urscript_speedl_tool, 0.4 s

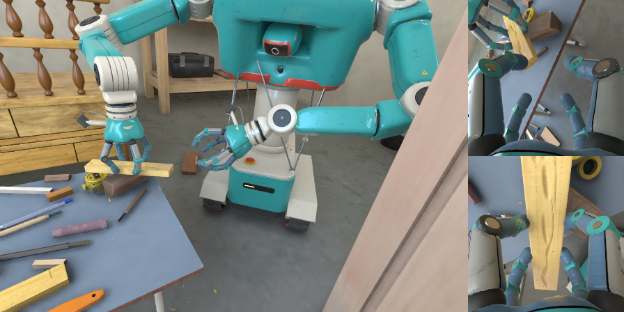R -229 317 497, 0 100 -1, 69 1 72, 48, tips 0 -31 122, 31 0 123, 0 31 123, -31 0 122. L -52 292 532, -86 51 -1, -1 1 100, 57, tips 0 35 123, 35 0 123, 0 -35 123, -35 0 123. Camera 669, 4 47 88, 100 -9 0

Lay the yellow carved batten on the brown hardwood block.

speedl(in_tool([0.072, 0.015, 0.023, 0.00, -0.01, -0.09]), a=5) # right
rq_move(187) # right
set_thumb([0.000, 0.000, 0.000]) # right
set_index([0.000, 0.000, 0.000]) # right
set_middle([0.000, 0.000, 0.000]) # right
set_ring([0.000, 0.000, 0.000]) # right
speedl(in_tool([0.000, 0.000, 0.000, 0.00, 0.00, 0.00]), a=5) # left
rq_move(140) # left
set_thumb([0.000, 0.000, 0.000]) # left
set_index([0.000, 0.000, 0.000]) # left
set_middle([0.000, 0.000, 0.000]) # left
set_ring([0.000, 0.000, 0.000]) # left
